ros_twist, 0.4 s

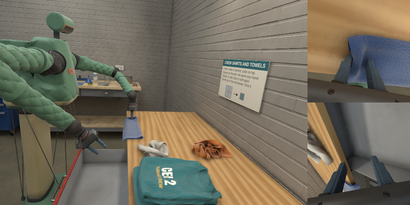R 413 -465 846, 66 17 -73, -74 0 -67, 50. L 611 173 816, 0 -12 -99, 0 -99 12, 29. Base. Camera 542 -1461 1387, 16 96 -24, 99 -14 7

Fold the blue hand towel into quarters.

right_twist: {linear: {x: 0.000, y: 0.000, z: 0.000}, angular: {x: 0.00, y: 0.00, z: 0.00}}
right_gripper: {position: 0.050}
left_twist: {linear: {x: 0.001, y: -0.016, z: 0.001}, angular: {x: 0.03, y: 0.00, z: 0.00}}
left_gripper: {position: 0.014}
cmd_vel: {linear: {x: 0.000, y: 0.000}, angular: {z: 0.000}}
